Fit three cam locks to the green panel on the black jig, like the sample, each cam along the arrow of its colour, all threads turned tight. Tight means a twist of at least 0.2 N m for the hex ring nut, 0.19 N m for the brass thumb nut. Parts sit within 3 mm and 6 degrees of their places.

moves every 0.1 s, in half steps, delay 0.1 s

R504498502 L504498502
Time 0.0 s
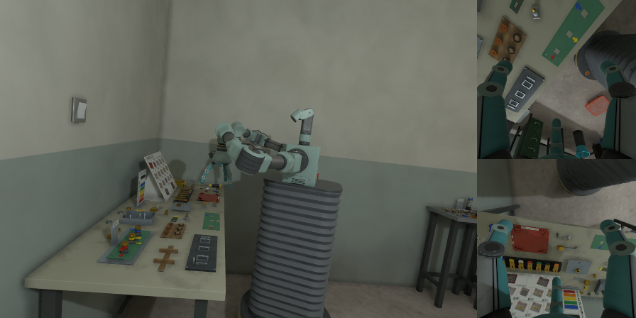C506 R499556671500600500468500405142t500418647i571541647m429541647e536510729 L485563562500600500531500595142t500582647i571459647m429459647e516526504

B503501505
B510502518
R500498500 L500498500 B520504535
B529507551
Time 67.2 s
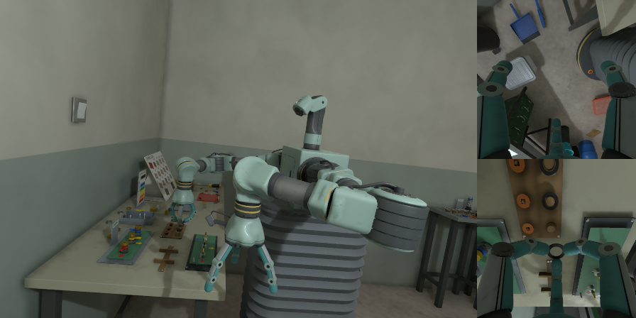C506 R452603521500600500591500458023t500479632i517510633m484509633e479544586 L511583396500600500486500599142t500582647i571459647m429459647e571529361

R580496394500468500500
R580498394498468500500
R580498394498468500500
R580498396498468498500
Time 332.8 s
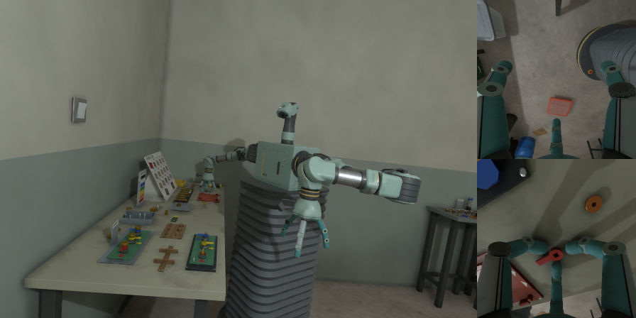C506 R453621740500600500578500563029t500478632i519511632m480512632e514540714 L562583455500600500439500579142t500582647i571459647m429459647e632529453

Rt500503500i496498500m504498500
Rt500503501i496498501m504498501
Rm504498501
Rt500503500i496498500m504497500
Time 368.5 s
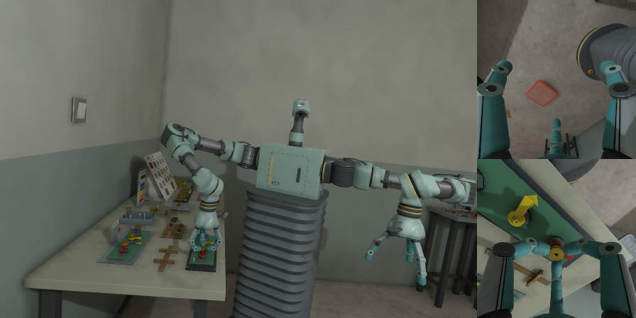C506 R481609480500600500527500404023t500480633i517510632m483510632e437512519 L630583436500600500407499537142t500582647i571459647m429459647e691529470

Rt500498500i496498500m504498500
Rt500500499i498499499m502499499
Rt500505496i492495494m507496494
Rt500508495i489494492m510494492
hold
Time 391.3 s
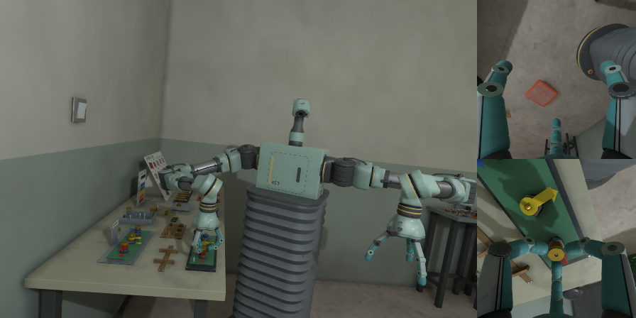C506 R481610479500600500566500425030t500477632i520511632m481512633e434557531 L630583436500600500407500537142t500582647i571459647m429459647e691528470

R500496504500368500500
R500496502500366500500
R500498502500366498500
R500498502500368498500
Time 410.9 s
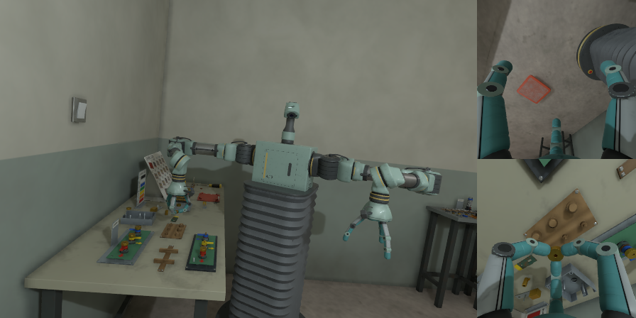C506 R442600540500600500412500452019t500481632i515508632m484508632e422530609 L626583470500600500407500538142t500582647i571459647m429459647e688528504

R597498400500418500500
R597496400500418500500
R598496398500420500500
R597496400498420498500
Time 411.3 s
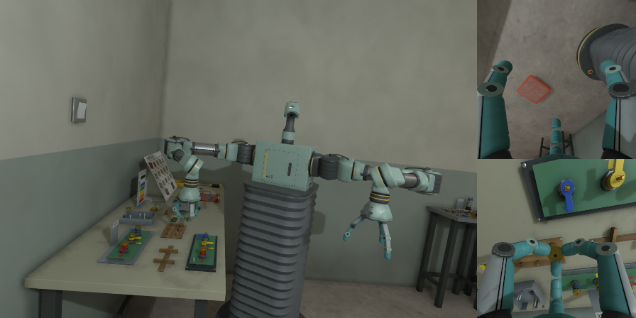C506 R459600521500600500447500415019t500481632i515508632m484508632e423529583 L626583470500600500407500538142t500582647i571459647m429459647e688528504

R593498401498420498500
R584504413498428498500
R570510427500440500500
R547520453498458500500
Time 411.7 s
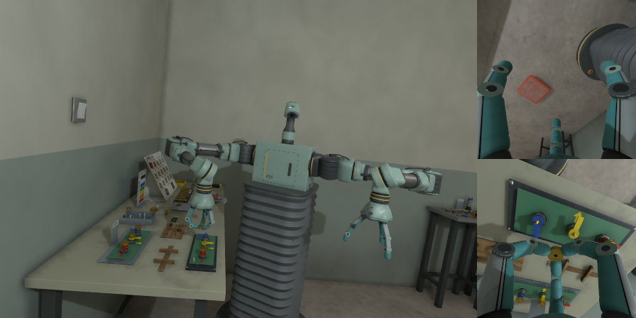C506 R476601504500600500491500400019t500481632i515508632m484508632e431527559 L627583470500600500407500538142t500582647i571459647m429459647e688528504

R525526477498476500500
R507520495498490500500
R500510502
hold
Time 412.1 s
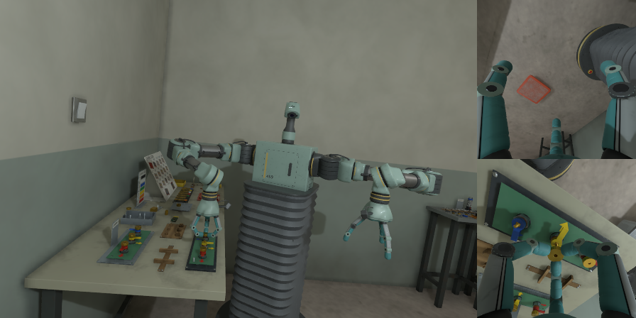C506 R480605499500600500506500400019t500481632i515508632m484508632e435529551 L627583470500600500407500538142t500582647i571459647m429459647e688528504

hold
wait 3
R498498504
R497498506m506496497
hold
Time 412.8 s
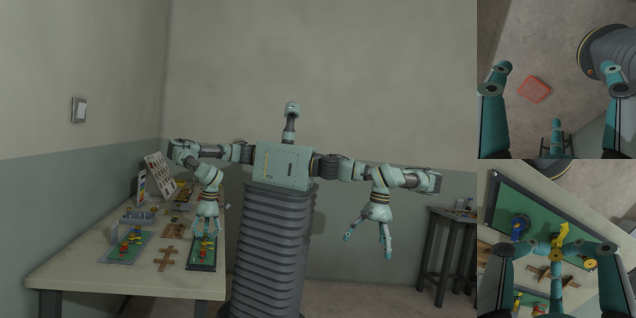C506 R480605499500600500506500400019t500481632i515508632m484508632e435529551 L627583470500600500407499538142t500582647i571459647m429459647e688528504

hold
hold
R500508500
R502516498
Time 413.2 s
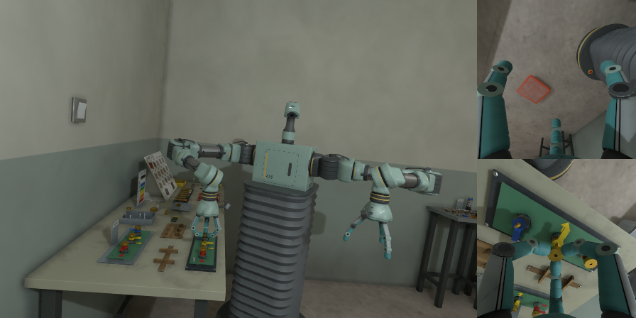C506 R480605499500600500506500400019t500481632i515508632m484508632e435529551 L627583470500600500407499538142t500582647i571459647m429459647e688528504

R502524498
R500520500
R500514502
hold
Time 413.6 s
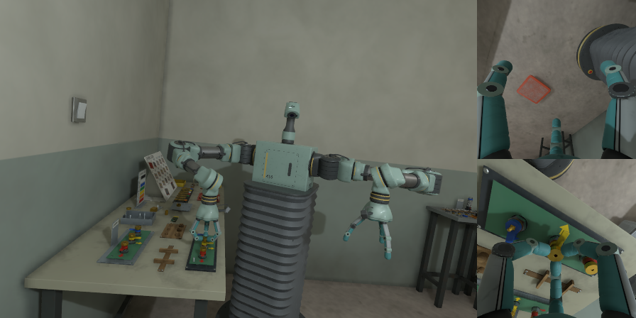C506 R480609498500600500506500400019t500481632i515508632m484508632e436531550 L627583470500600500407499538142t500582647i571459647m429459647e688528504

Ri495495497
hold
hold
R498498504500546500500
R498498502500594500500
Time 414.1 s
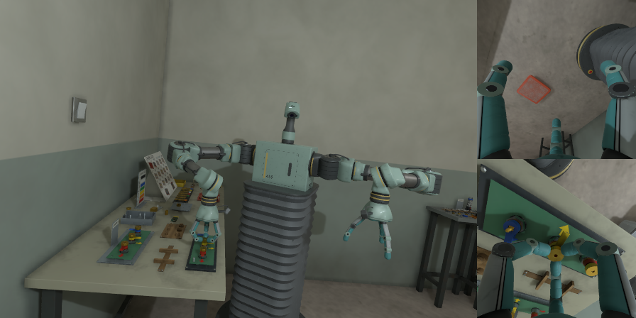C506 R480610498500600500506500400019t500481632i515507632m484508632e436532550 L627583470500600500407499538142t500582647i571459647m429459647e688528504

R498498502500630500500
R498498502500636500500
R500498504500638500500i493497496m506496496e499542508
R500498504500638500500
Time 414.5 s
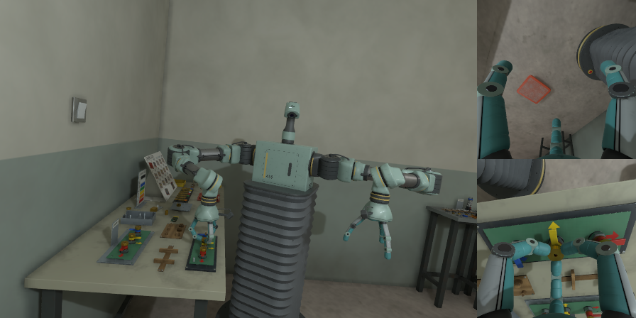C506 R480610498500600500436500423019t500481632i516507632m485508632e436536551 L627583470500600500407500538142t500582647i571459647m429459647e688528504

R500498504498638502500
R498498504500638502500
R500498504500638502500
R500498504500638500500
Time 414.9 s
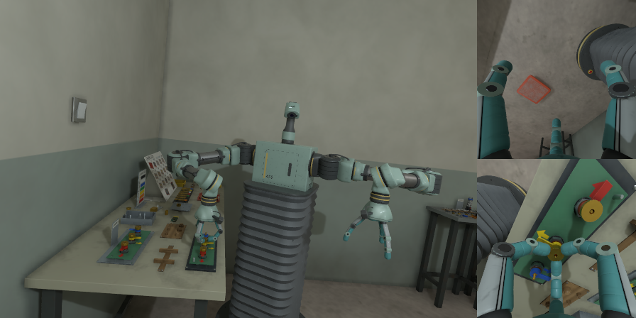C506 R480610498500600500400500497019t500481632i516507632m485508632e435543553 L627583470500600500407499538142t500582647i571459647m429459647e688528504

R500498504498638500500e508544505
R500498504498638500500
R500498504500638500500
R500498504500638500500
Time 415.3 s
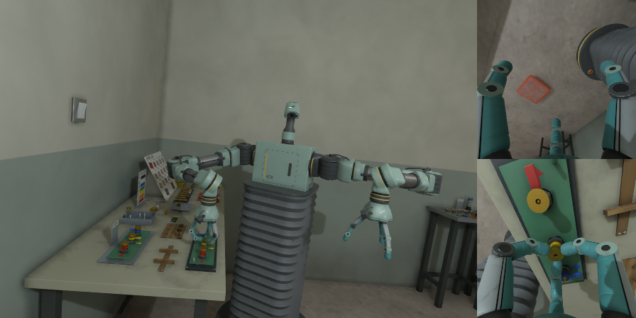C506 R480610499500600500432500573019t500481632i515507632m485508632e436550554 L627583470500600500407500538142t500582647i571459647m429459647e688528504

R500498504500638502500
R500498504500638502500e516546502
R500498502500636500500
R500500502500636500500
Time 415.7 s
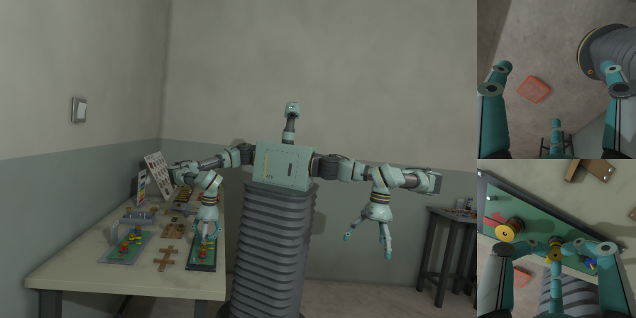C506 R480610499500600500509500600019t500481632i515507632m485508632e438556555 L627583470500600500407499538142t500582647i571459647m429459647e688528504

R500500502500636500500e512530501
R500500504500634502500e508516499
R500498502500632502500i493498496m505495496e502502498
R500498502500630500500e500498498
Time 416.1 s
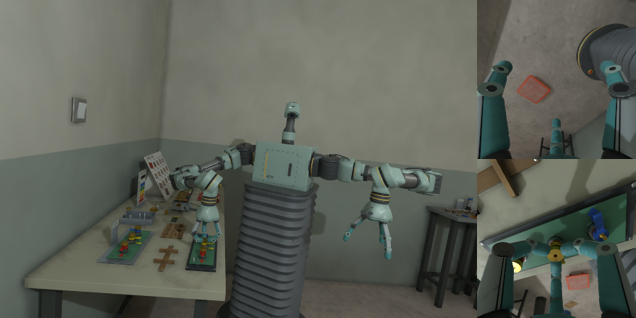C506 R480610499500600500580500560019t500481632i515507632m484508632e440563555 L627583470500600500407499538142t500582647i571459647m429459647e688528504

R500498502500632500500e500500498
R500498502500632500500e502506500
R500498502500632500500e502504498
R500498502500630500500e502502500
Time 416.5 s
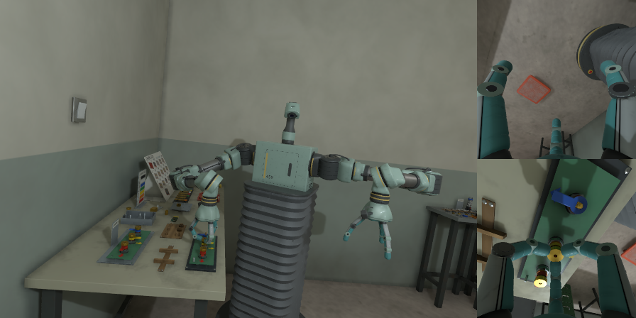C506 R480610499500600501599500484019t500481632i514508632m484508632e440563555 L627583470500600500407499538142t500582647i571459647m429459647e688528504

R498498502500632500500e500500500
R498498502500632502500
R498500502500608500500
R500498502498564500500i494496496m507496496
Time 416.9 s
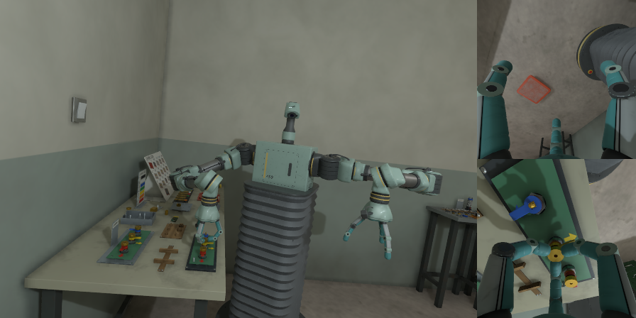C506 R480610498500600501557500418019t500481632i514508632m484508632e441563555 L627583470500600500407499538142t500582647i571459647m429459647e688528504

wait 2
R500498504500500500500
hold
Rt500502499i497498498m503498498
Rt500499500i499500500m501500500
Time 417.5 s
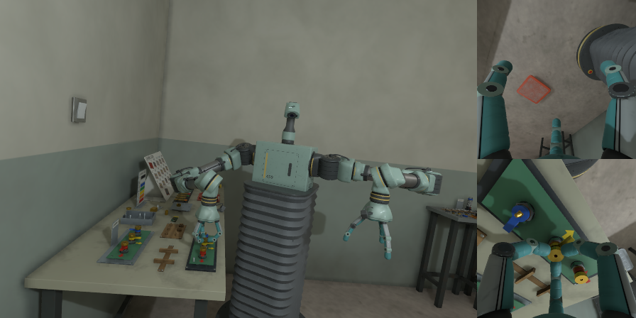C506 R480610498500600500541500409020t500481632i515508632m484508632e441566555 L627583470500600500407499538142t500582647i571459647m429459647e688528504

Rt500498500i501501500m499501500
Rt500497500i502501500m498501500
Rt500496500i503502500m497501500
Rt500498500i503501500
Rm498501500
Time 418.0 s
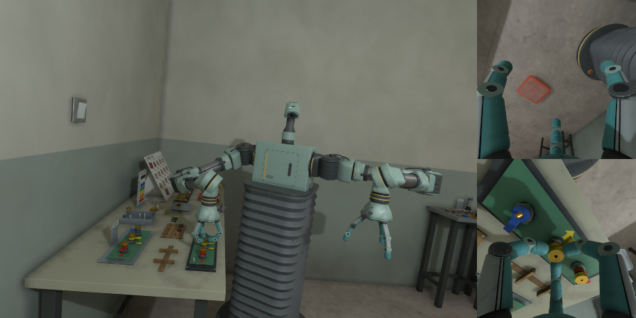C506 R480610498500600500541500409026t500477632i517510632m481510632e441566556 L627583470500600500407499538142t500582647i571459647m429459647e688528504

Ri502501500
R498498502500476500500i502502500e492478495
R498496502500430500500m500501500e481446492
R498494502500390500500
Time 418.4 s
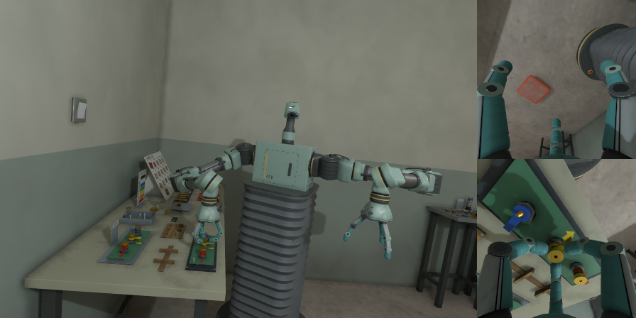C506 R480610498500600500548500412029t500477632i520511632m480510632e441565555 L627583470500600500407499538142t500582647i571459647m429459647e688528504

R500494502500370500500m500501500
R500498504500366498500
R500498504500364498500
R498498504500364498500t500500501
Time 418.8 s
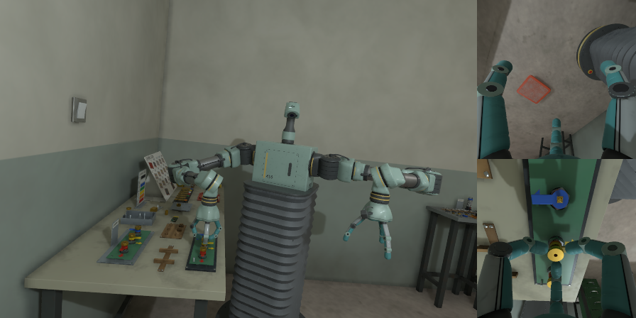C506 R480610498500600501598500482030t500477632i520512632m480511632e437553554 L627583470500600500407499538142t500582647i571459647m429459647e688528504

R500496502500364500500
R500496502500366500500
R500496502500364500500
R500496502500364498500
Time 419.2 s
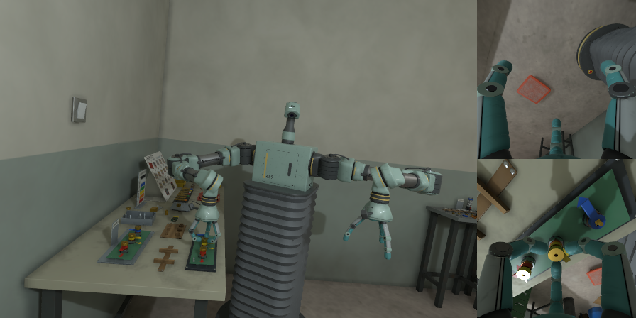C506 R480610498500600501586500552030t500477633i520512632m480511632e436547553 L627583470500600500407500538142t500582647i571459647m429459647e688528504

R500496504500364498500
R500496504500364500500
R500498504498364500500
R500498502498364500500
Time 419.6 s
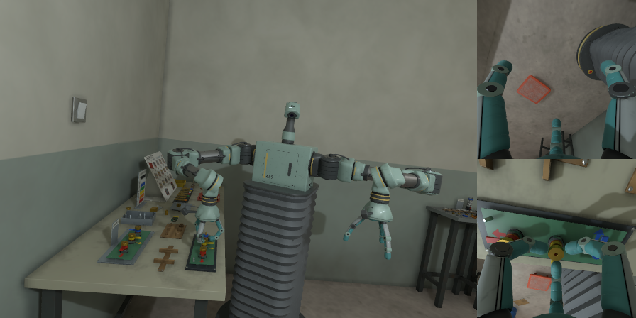C506 R480609499499600501519500598030t500477633i520512632m480511632e436540552 L627583470500600500407500538142t500582647i571459647m429459647e688528504

R498498502500364498500e503476492
R498496502500364500500
R498496504500364500500
R500496504500364500500
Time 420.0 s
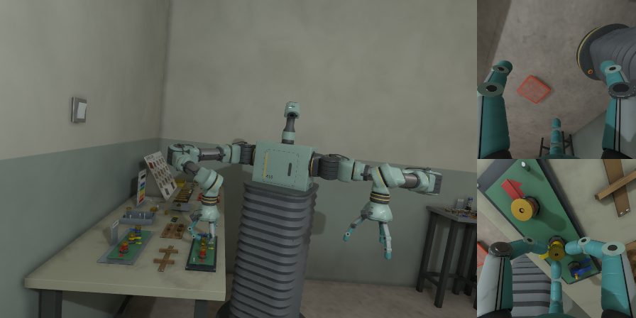C506 R480609498500600500440500580030t500477633i520512632m480511632e436535551 L627583470500600500407500538142t500582647i571459647m429459647e688528504

R500496504500364500500
R500498502500364500500
R500498502500364498500
R500498502500364498500
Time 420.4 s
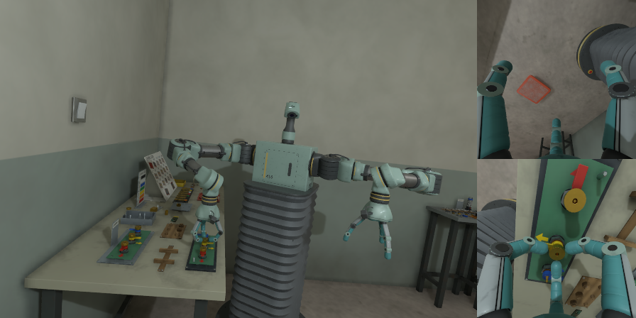C506 R480609499499600500400499509030t500477633i520512632m480511632e436529550 L627583470500600500407499538142t500582647i571459647m429459647e688528504

R498496504500366500500
R498496504500364500500
R500496504500364500500
R500498502500364500500
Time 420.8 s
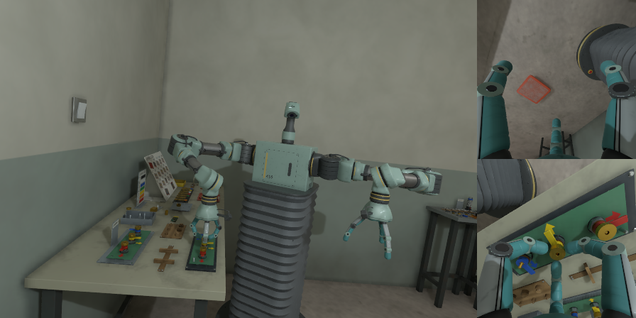C506 R480609499500600500427500432030t500477633i520512632m480511632e437524548 L627583470500600500407500538142t500582647i571459647m429459647e688528504

R500498502500364500500
R500498502500390500500
R498496502500434500500
hold
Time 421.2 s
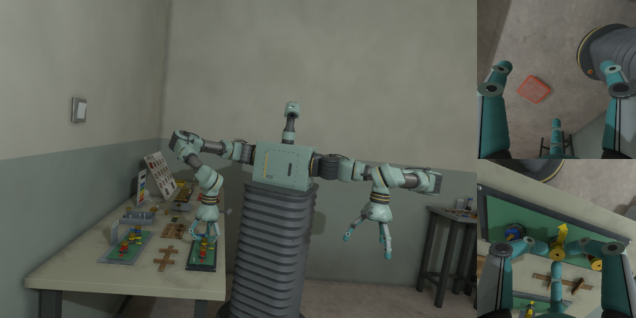C506 R480609499500600500496500400030t500477633i520512632m480511632e439519547 L627583470500600500407499538142t500582647i571459647m429459647e688528504

R498498502500494500500
R500498502
hold
hold
R500498504
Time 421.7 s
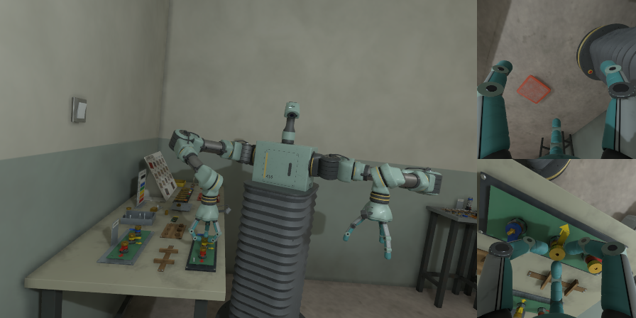C506 R480609499500600500499500400030t500477633i520512632m480511632e439518547 L627583470500600500407499538142t500582647i571459647m429459647e688528504

Rt500504500i497498500m503498500
Rt500505500i496498500m504498500
R498500500t500505500i496498500m504498500
Rt500504500i496498500m504498500
Rt500503500i499500500m500501500
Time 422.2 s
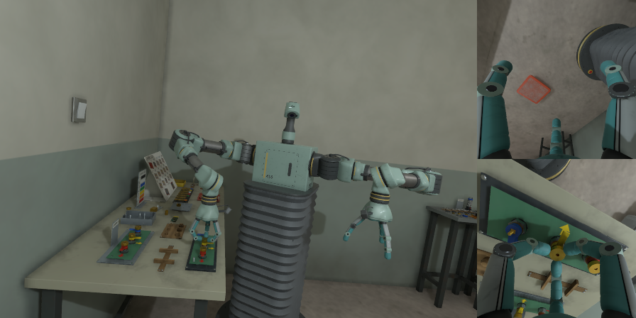C506 R480609499500600500499500400023t500481633i517510633m483510633e439518547 L627583470500600500407499538142t500582647i571459647m429459647e688528504

R500498502t500501498i497498498m503499498
R500498502500508500500t500505495i491495494m509495494
R500500502500548500500t500509493i486492490m514492490
R500498502500592500500t500510494i486492490m514492490
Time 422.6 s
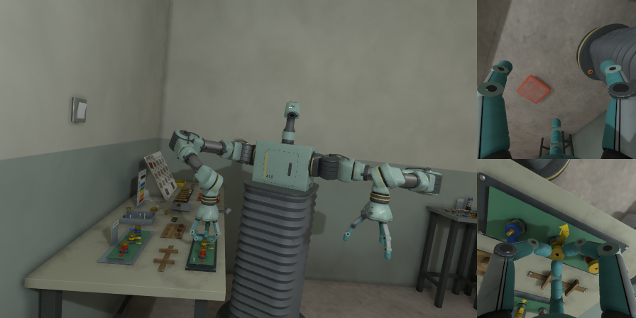C506 R480609499500600500496500400019t500483631i516509632m485509631e439519547 L627583470500600500407499538142t500582647i571459647m429459647e688528504

R500498504500626500500m513492491
R500498504498636500500t500509494
R500500504498638500500
R500500504500638500500
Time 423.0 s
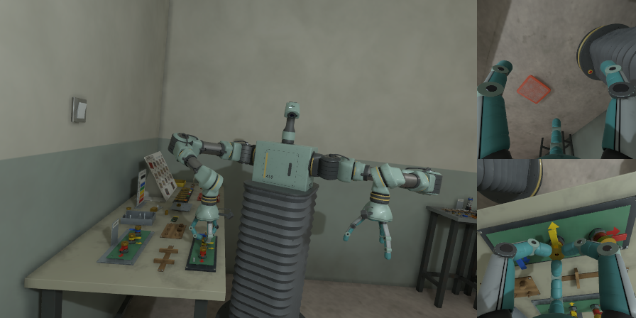C506 R480609499500600500430500428019t500483632i516508632m485509631e438522548 L627583470500600500407499538142t500582647i571459647m429459647e688528504

R500500502500638500500
R500500502500638500500
R500500504500638500500
R498500504500638500500
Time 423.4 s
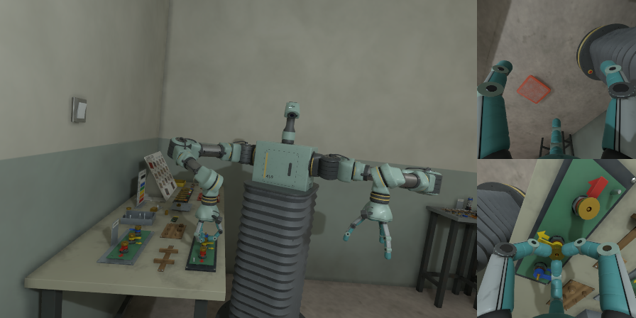C506 R480609498500600500400500505019t500483631i516508632m485509631e437527549 L627583470500600500407499538142t500582647i571459647m429459647e688528504

R498500504500638500500
R500500504500638502500
R500500504500638502500
R500500504500638500500
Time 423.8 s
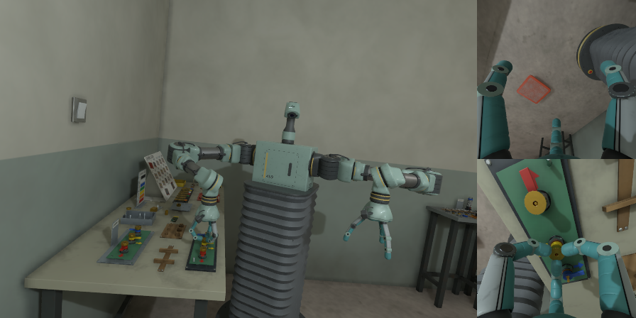C506 R480609498500600500437500578019t500483631i516508632m485509631e436533550 L627583470500600500407499538142t500582647i571459647m429459647e688528504

R500500504500638500500
R500500504500638500500
R500500504500638502500
R500500504500638500500
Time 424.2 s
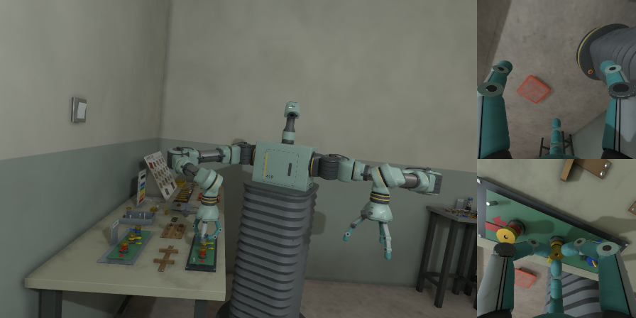C506 R480609498500600500527500596019t500483631i516508632m485508631e435540552 L627583470500600500407499538142t500582647i571459647m429459647e688528504

R500500504500638500500
R500500504500638500500e505548507
R500500504500638500500
R500500504500638500500
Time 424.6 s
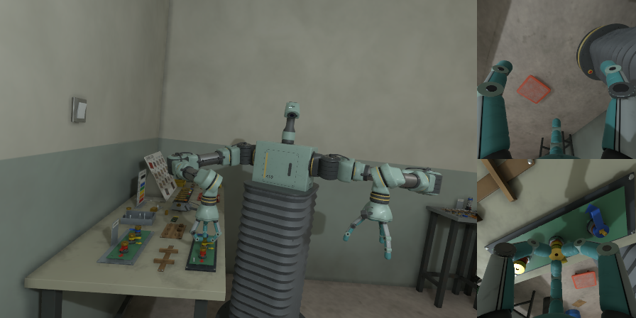C506 R480609498500600500585500553019t500483631i516508632m485508631e436546553 L627583470500600500407499538142t500582647i571459647m429459647e688528504

R500500504500638500500
R500500504500638500500
R500500504500638500500
R500500504500638500500
